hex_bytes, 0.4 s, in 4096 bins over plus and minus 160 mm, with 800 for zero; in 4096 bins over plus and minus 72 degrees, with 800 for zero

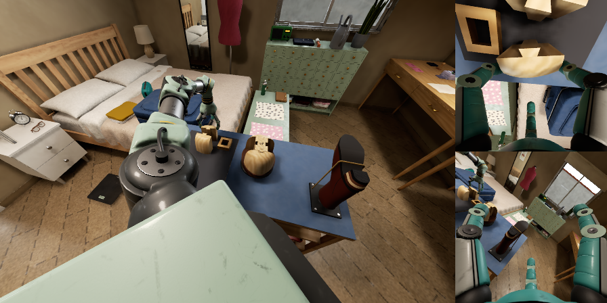R 460 200 11, -11 7 99, 99 -6 12, 142, tips 0 -82 147, 71 41 147, -71 41 147. L -107 584 726, 0 100 0, -93 0 -36, 102, tips 0 56 147, 46 -31 147, -56 -33 147. Base. Head 58 49. Camera 689, 0 76 65, 100 0 0

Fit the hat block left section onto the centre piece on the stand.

7FF80380680080080000080080080080080080080080080083F7E846B7FE80088263A800800800800800800800800800800800800800800
